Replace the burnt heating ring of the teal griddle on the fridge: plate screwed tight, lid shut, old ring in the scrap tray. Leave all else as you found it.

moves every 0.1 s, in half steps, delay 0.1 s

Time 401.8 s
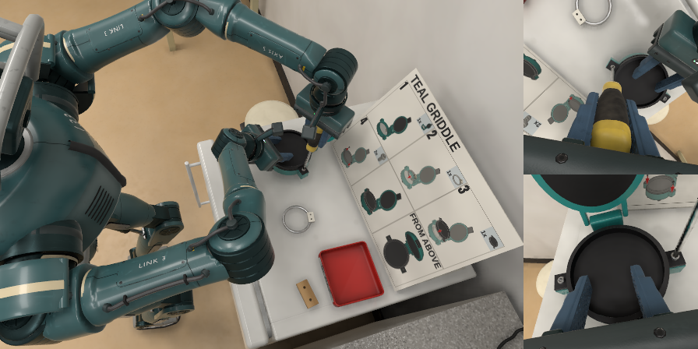C564 R523712373562569538553500415046e498636287 L536678359501600500412501548029e469619393

L492506505501388503500
L496506502501428503500
L499506502499470502500
hold
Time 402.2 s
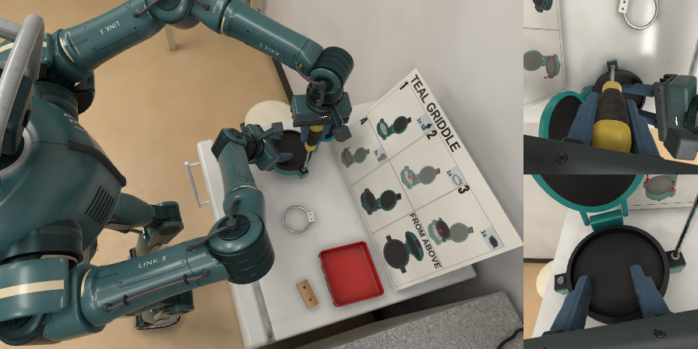C564 R523712373562569538553500415046e498636287 L535678360500600499401500485029e468617393

hold
L502500501
L502496501501508503500
L504494500502550501500
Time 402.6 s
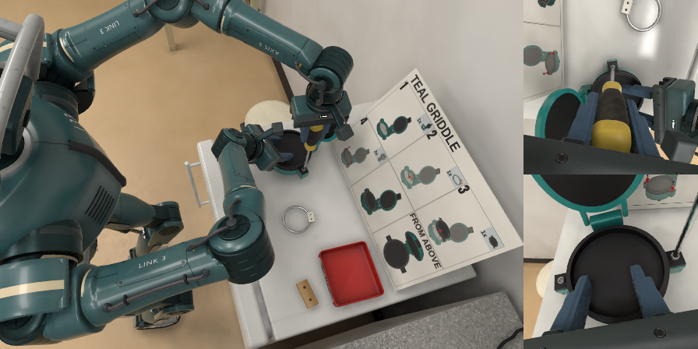C564 R523712373562569538553500415046e498636287 L535678360500600499401500485029e468617393

L508498498502594501500
L511500497500616500500
L509502496500618500500
L510500495501620498500
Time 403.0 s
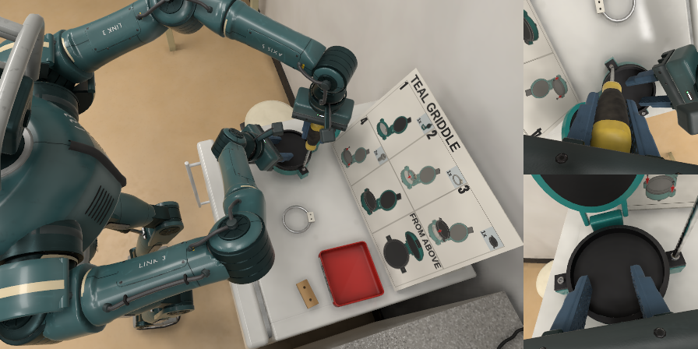C564 R523712373562569538553500415046e498636287 L536677359499600500413500549029e469620392

L509502494500620500500
L505502491500620500500
L503502492500620500500
L501502491500620500500
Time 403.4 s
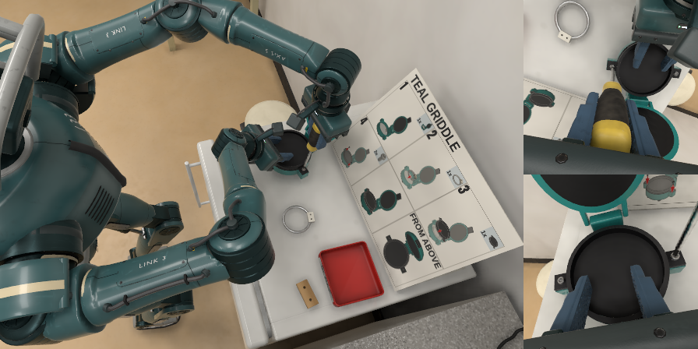C564 R523712373562569538553500415046e498636287 L537677357500600500480500598029e471623392

L500502493500620500500
L497502493500622500500e500502504
L496500495500622500500
L493502496500620500500
